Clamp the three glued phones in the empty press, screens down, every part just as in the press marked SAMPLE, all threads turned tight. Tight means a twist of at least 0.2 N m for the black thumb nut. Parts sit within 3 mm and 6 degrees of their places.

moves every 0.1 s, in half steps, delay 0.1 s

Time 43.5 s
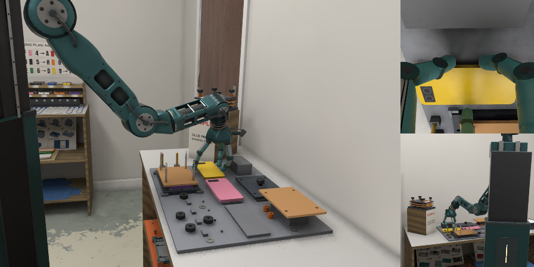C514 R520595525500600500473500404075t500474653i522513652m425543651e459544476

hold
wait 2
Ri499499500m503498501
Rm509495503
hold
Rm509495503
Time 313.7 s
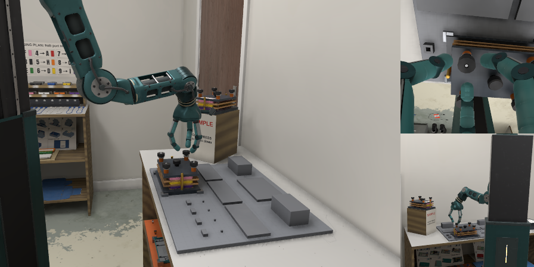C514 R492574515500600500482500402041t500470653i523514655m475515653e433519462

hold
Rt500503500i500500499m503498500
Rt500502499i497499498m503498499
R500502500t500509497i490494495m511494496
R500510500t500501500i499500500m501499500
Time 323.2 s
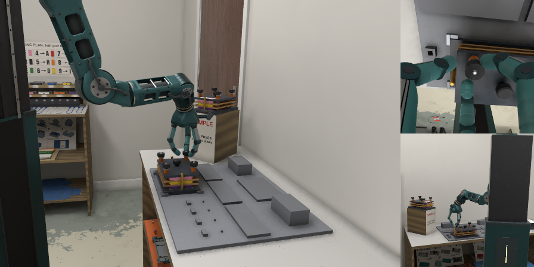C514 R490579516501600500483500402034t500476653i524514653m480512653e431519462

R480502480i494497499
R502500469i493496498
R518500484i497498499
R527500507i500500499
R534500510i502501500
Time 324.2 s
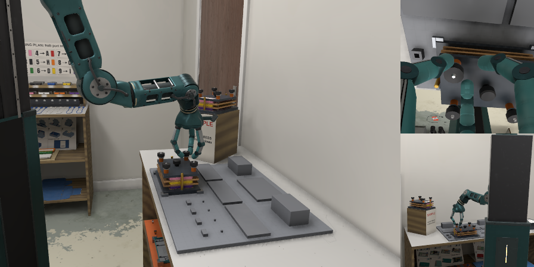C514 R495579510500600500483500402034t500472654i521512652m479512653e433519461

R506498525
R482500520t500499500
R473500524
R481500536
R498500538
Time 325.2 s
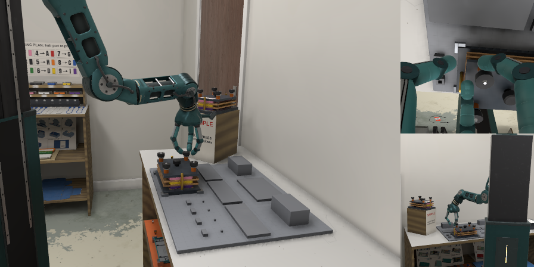C514 R492579522500600499483499402032t500475652i521512652m480512652e435518466

R490500465m499501501
R478502466
R469502481i497498499
R464502491
R480502480i494497498
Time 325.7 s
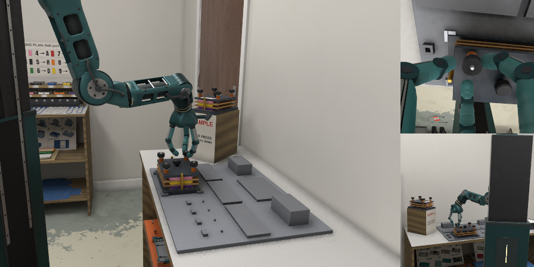C514 R488579515501600500482500402035t500475652i525514653m479512653e430520461

R502500469i493496498
R520500483i497498499
R525500507i500500501
R534500510i502501501
R542500499
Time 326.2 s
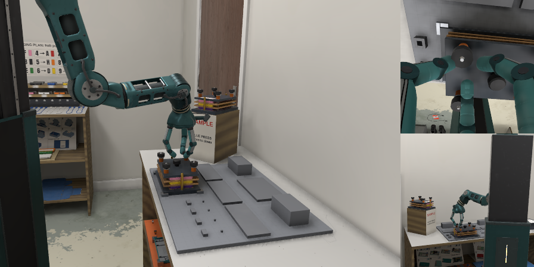C514 R488579512499600500483500402031t500475652i520511652m479512653e429520460

R536500481t500502500
R526500474
R523500494t500505500
R523500518t500506499
R504498526t500503499
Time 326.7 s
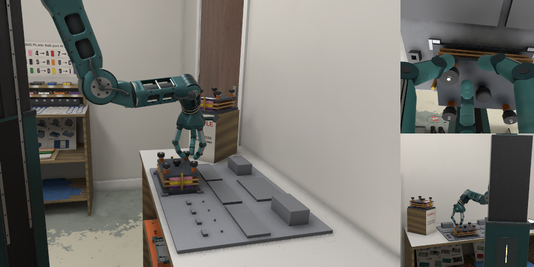C514 R496579510500600500482500402033t500474653i521512653m479512653e435519462

R482500520t500499500
R473500524
R481500536
R498500541
R510500537
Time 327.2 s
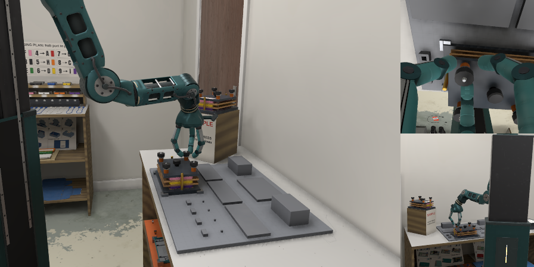C514 R494579516500600499483499402034t500476653i521512653m476514654e435518464

R493498525m504498498
R471500508m505497498
R473500487m501499500
R490500473
R490500465
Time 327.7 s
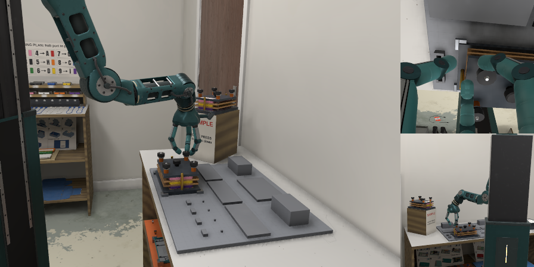C514 R491579521501600500483500402032t500476653i521512653m480512652e434518465

R477502465
R464502474i498499499
R463500487i496497498
R480500480i494496498
R505500469i494496498
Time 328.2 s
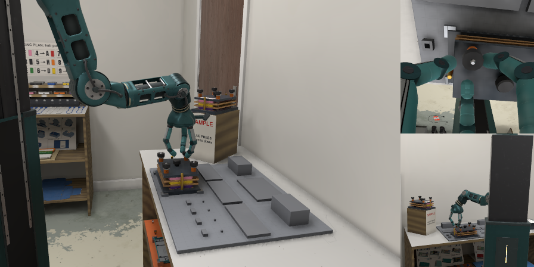C514 R486579515500600500482500402035t500476653i525514654m479512653e428520461

R521502485i497499499
R527502507i501500500
R534500510
R542496499
R544498483
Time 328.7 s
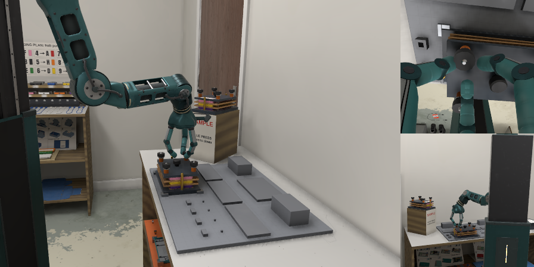C514 R488579513499600500483499401031t500477653i520512652m479512653e430520461

R540498473t500502499
R519502489t500505498
R501500514t500506497
R484498526t500505498
R476498528t500501500
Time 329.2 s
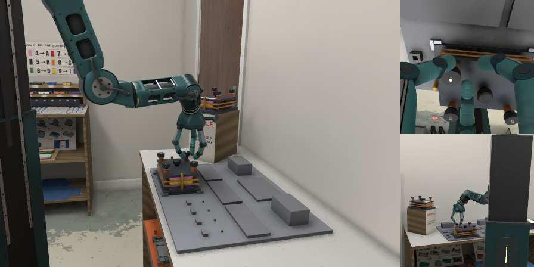C514 R495579511500600500482500402032t500475652i521512652m479512653e434519462

R483500517
Rt500499501
R502500499
hold
R499500498500498500500t500501500m501499500
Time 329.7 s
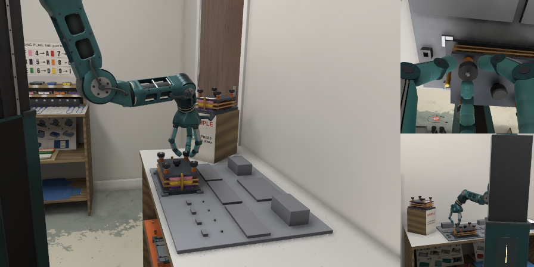C514 R492579515500600500482500402032t500476653i521512652m479512653e433519463

R498500501500486500500i499500501
R498500501500472500500
R501500502500466500500i499499500
R502500499501464502500
R502500499501462502500
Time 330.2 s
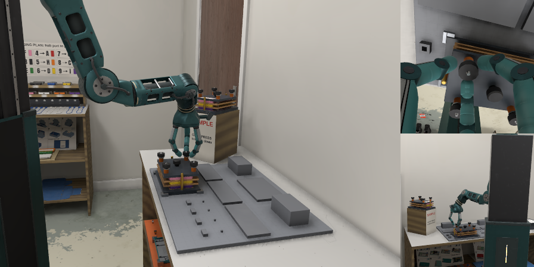C514 R491579515500600499499500400030t500477653i520512653m480511653e435518463

R500498500500462500500
R499498498500462500500
R500500500500464500500
R500500500500464500500
R500500500500462500500
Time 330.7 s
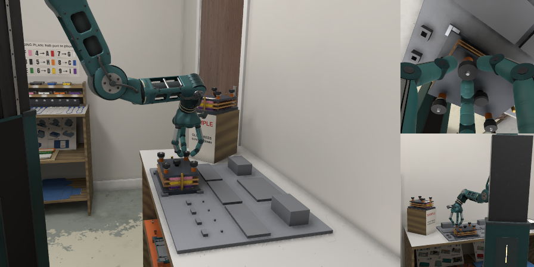C514 R492579515500600500533500405029t500477653i520511652m480511653e440516465

R502498499500462500500
R499500498500464500500
R500500500500464500500
R500500500498462501500
R500498500500462500500
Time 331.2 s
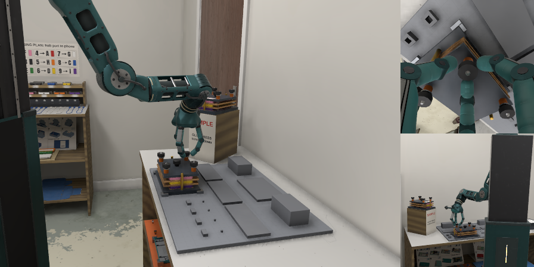C514 R491579515501600500562500422029t500477653i520511652m480511653e445513468

R500500500501462502500
R500500500500464500500
R500498500498464501500
R499500498498462501500
R500500500500462500500
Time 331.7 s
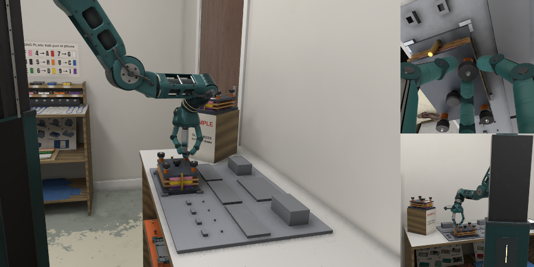C514 R492579515500600501585500448029t500477653i520511652m480511653e450510472

R500500500500466500500
R500498500500470500500
R500498500500482500500
hold
R500500500
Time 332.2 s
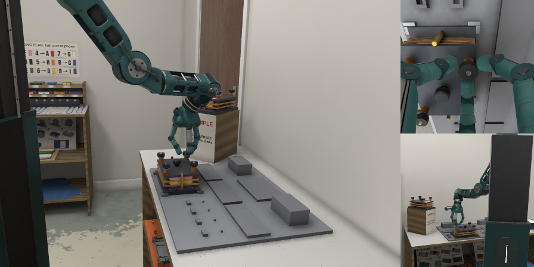C514 R491579515500600501596500473029t500477653i520511652m480511653e454507475

hold
Rt500503500i498499500m503498500
Rt500505500i496498500m505497500
Rt500505500i496498500
Rt500505500i495497500
Rt500505500i500500499m501500499
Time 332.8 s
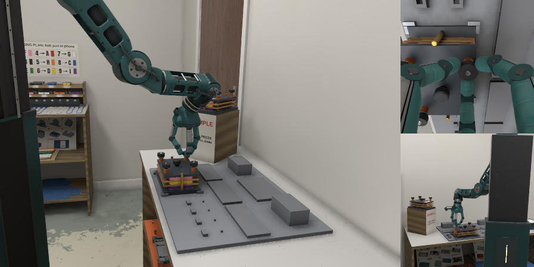C514 R492578515500600501596500473022t500482653i518510653m483510653e454507476

Rt500505498i493496497m508495496
Rt500513493i482490490m519489489
Rt500520488i472484482m529484481
R500500500500506500500t500522487i470483479m530483479
R503500500500544500500
R503500500497584500500m528484480
R503500500499606498500
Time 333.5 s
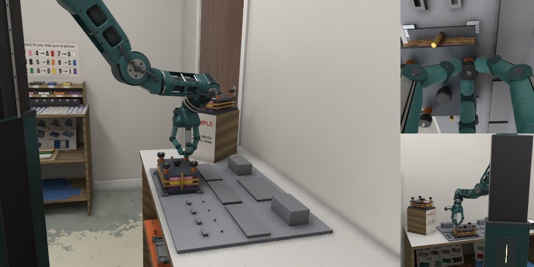C514 R491579515500600500592500462018t500484652i516509652m485508652e452508474

R503500498500612500500
R503500498502612499500
R503500498502612499500
R502500496500614497500
R504500495499614498500i471483480m527485481
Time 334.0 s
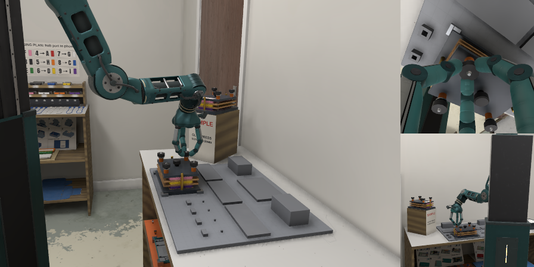C514 R491579515500600499521499402018t500484652i517510652m486508652e438517465

R504500495500612500500
R503500493502606499500m527486482
R498500497502572499500m530484480
R501500502500532497500i475485482m528485481
R503500500
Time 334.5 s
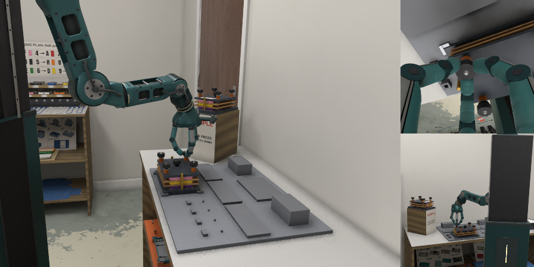C514 R491579515499600500439500421018t500481653i515508651m486508652e428520461

R504500499499504498500
Rt500523487i472484481m526486482
R502500496t500519490i477486485m522488486
Rt500507497i490494496m509495496
Rt500499500i500500501m499500500
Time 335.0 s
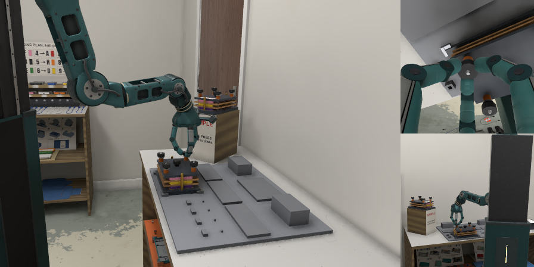C514 R491579515500600500436500423018t500483652i516509652m486508652e428520461

Rt500499500i501500500
Rt500498499i501501499m499501499
Rt500498499i502501499m499501499
Rt500497500i503502500m498501500
Rt500498500i502501500m498501500
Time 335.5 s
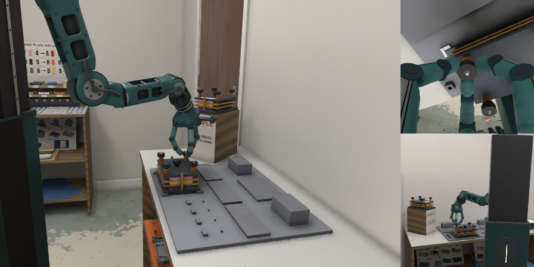C514 R492579515500600500436500424024t500479652i518510652m483510652e428520461

R500500500500496500500i501500500
R499500498500462500500i499500500
R499500498498422501500m499501500
R500500500500398500500
R503500500501390502500
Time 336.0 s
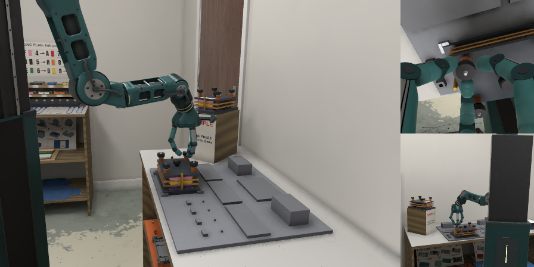C514 R491579514500600499458499409028t500477652i520511652m481511652e430520462

R503500500501390502500
R503498500501390502500i501500500
R501498502500390500500
R501498502500390500500m499500500
R500500500498390501500
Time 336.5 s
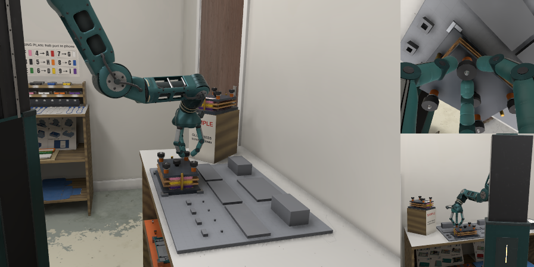C514 R492579515501600500554499416029t500477652i520511652m481511652e444514467

R500500500498392501500
R500498500500426503500
R498498501500468503500
R500500500
hold
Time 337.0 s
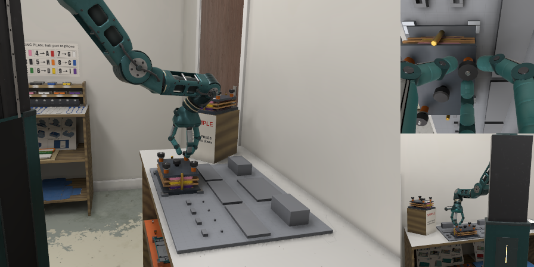C514 R492579515500600500597500474029t500477652i520512652m480512652e454506476

hold
Ri499500500m501499500
Rt500504500i496498500m504498500
hold
Rt500504500i496498500m504498500
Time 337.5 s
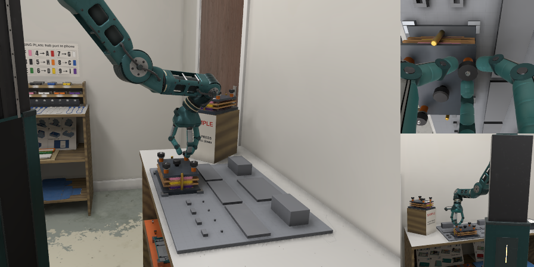C514 R492579515500600500597500474025t500479652i518511652m482510652e454506476

Rt500504500i501500500m504498500
Rt500502499i496498498m503498498
Rt500510495i485491492m514492492
Rt500516492i477487487m521488487
R499500498500502500500i479488488m520489488
R499498498499534498500
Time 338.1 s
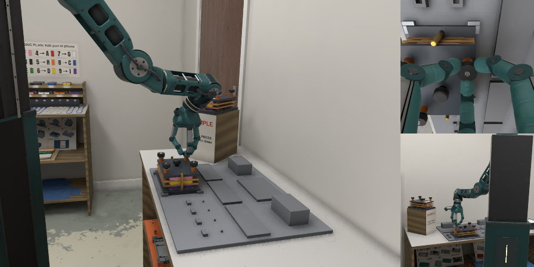C514 R492579515500600500596500474019t500482652i516509652m485509652e454506476

R500498497500574497500
R500498497502596499500t500515492i479488487m520488487
R500498500502602499500t500519490i477487486m522487486
R503500500502604499500t500520488i474485482m523487484
R504500499502604499500t500521488i471483480m523487484
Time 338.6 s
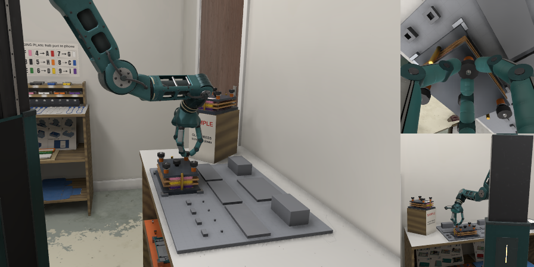C514 R491579515500600499557499418019t500483652i517510652m486508651e446513469

R500500497500604500500m526485482
R498500501502602499500i476485483m525486483
R500500503500572497500
R503500500500532497500i474484482
hold
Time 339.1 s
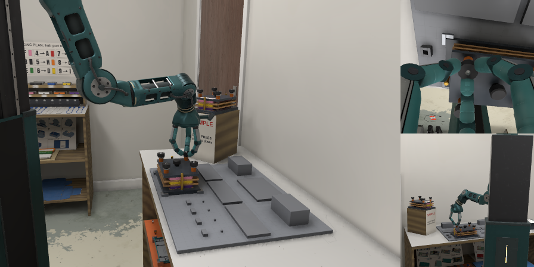C514 R492579515500600500484500401018t500482651i516509652m486508651e433519463

hold
hold
hold
R499500498498538501500
R499500498500566500500
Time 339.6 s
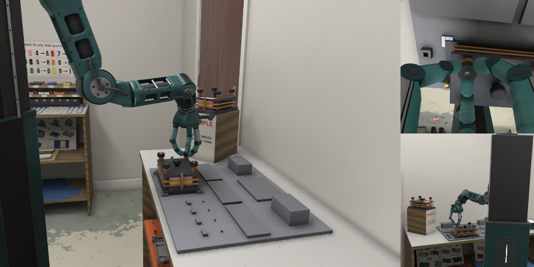C514 R492579515500600500480500402018t500483651i515509651m485509651e433519462

R498500497502552499500i476485483m527484482
R497500500
R501500502
hold
Rt500518491i482488489m519488488
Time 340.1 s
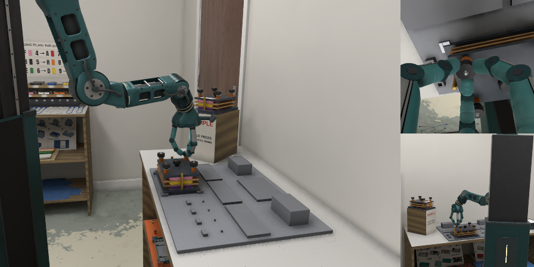C514 R492579514501600500454501411018t500481652i514508651m486508651e429520461

Rt500506498i494496497m507496497
Rt500499500i501500500m499500500
Rt500499500
Rt500499500i501501500m499501500
Rt500498500i502501500m499501500
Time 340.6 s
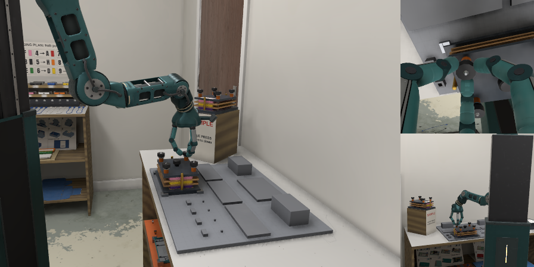C514 R492579514501600500453501412022t500479652i516509651m484509652e429520461

Rt500497499m499501499
Rt500498499
Rt500500499
Rt500501500
R499498498
R497482492498498501500
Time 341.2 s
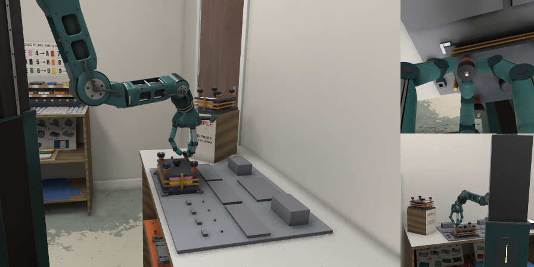C514 R492579515501600500453501412026t500477651i517510652m482511651e429520461

R493468483498492501500
R484470465500480500500t500499501i502501500m498501501
R477482448500468500500i503502501
R473492438500464500500t500499501m497501501
R471498437498462501500t500499500
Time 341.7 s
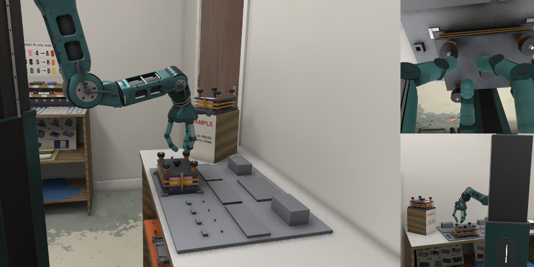C514 R488573506501600500468500405029t500476652i519511652m481511652e426521458

R471500437498462501500
R474500437498462501500
R473502438498464501500
R473502438498464501500
R477504448498468501500
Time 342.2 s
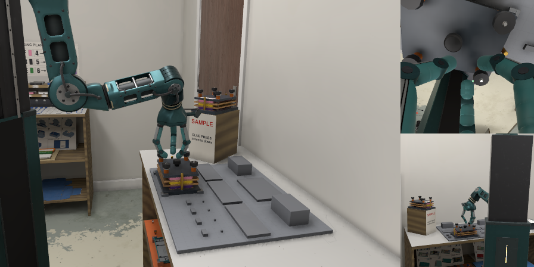C514 R480573490501600500502500400031t500476652i520512652m479512652e419522452

R483506460500476503500
R491506477498488501500
R497504492500496500500
hold
hold
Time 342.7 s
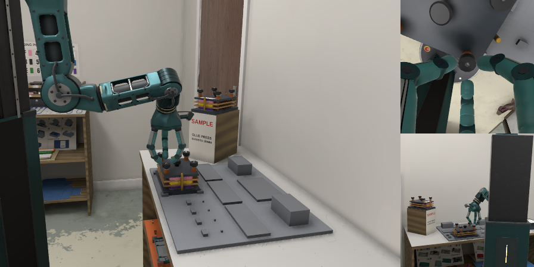C514 R477574483501600501517500401031t500476652i520512652m479512652e416523450

R502504499498486501500
R502508499498472501500t500503499i495497498m504498499
R500512500498464501500t500501500i499500500m501500500
R500512500500462500500t500503499i496498499m503498499
R501512502500462500500t500500501i502501501m499501501
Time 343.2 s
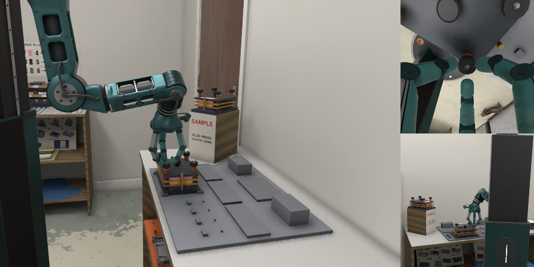C514 R477576482500600500536500407027t500477652i518510652m481511652e419522451

R500512500498462501500
R500510500498464501500t500499501
R500510500501468502500
R500506500501482502500
R500502500500494500500
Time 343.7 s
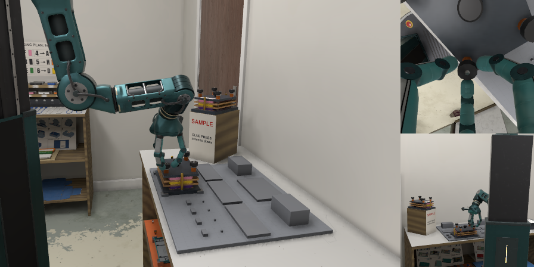C514 R477579483500600500563500423029t500477653i520511652m480511653e424522452

hold
hold
Rt500506500i496498500m505497500
hold
Rt500506500i496497500m505497500
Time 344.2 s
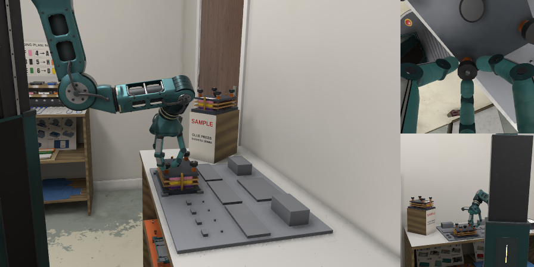C514 R477579483500600500564500423025t500480653i518511653m482510653e425522453

Rt500502499i499499499m501499499
Rt500510495i489493494m512493493
Rt500518490i478487486m523487485
Rt500524486i471483480m529483479
Ri472484481m528484481
R500498500500520500500
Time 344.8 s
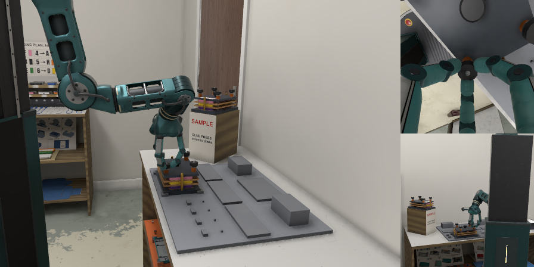C514 R477579483500600500564500423018t500483652i516509652m485509652e425522453

R500498500500554500500
R502498499500580500500
R502498499502590499500
R502498499500592497500
R502498499499592498500
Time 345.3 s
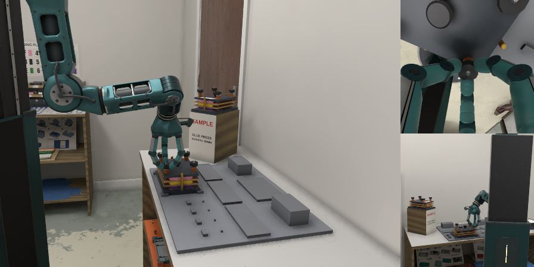C514 R477579483499600500511500401018t500483652i516509652m486508652e417523450

R500498497500592500500
R502498496500592500500
R502498496499594498500
R501498494499594498500
R501498494500574497500
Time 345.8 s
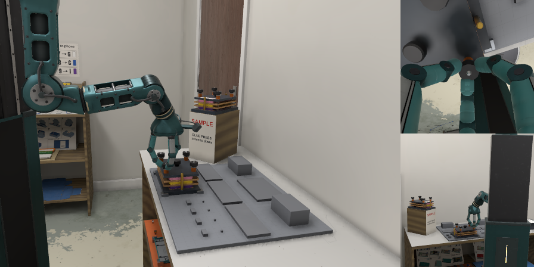C514 R478579483499600500435499424018t500483652i516509652m485508652e405522447

R497500500500538497500
R498500501499514498500
hold
hold
Rt500512495i486492492m515492492
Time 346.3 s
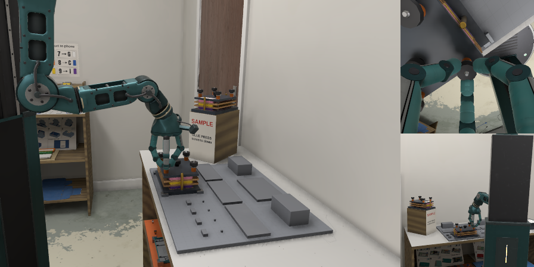C514 R477579483500600500418500442018t500482652i515509652m485509652e403522445

Rt500501500i499500500m500500501
Rt500499500i501500500m499501500
R501500502t500499499i501501500m498501500
Rt500499499i501501499
R500500500500500500500t500498499i502501499m498501499
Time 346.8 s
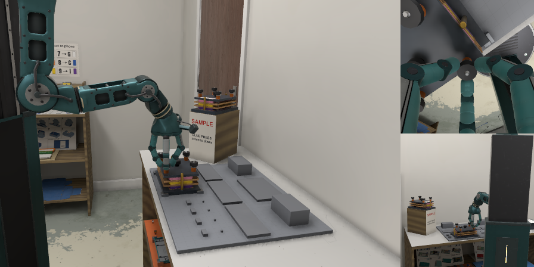C514 R477578483500600500418500443023t500480652i517510652m482510653e403522445

Rt500498500
Rt500499500
R499500498500480500500m499501500
R499502498498446501500t500499501i501501501
R500502500498420501500
R501500502500410500500
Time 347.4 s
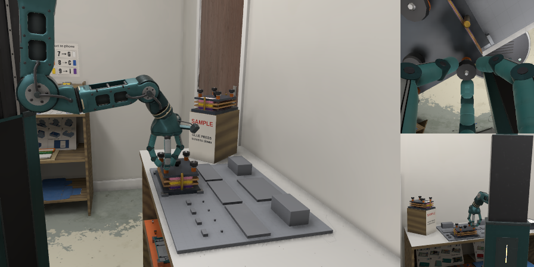C514 R477579482500600500429500429027t500478652i519511652m481511652e403522446

R502500499503408500500
R502498499501408502500
R502498499500408500500t500499500
R501500502500408500500
R503502500500410500500
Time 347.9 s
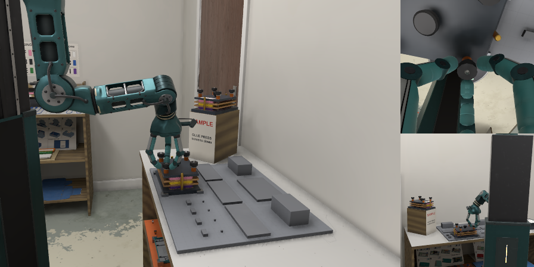C514 R477578483500600500504500400029t500477653i520511653m480511652e414523450

R502500499498410501500
R500500500500430503500
R500498500501464502500
hold
hold
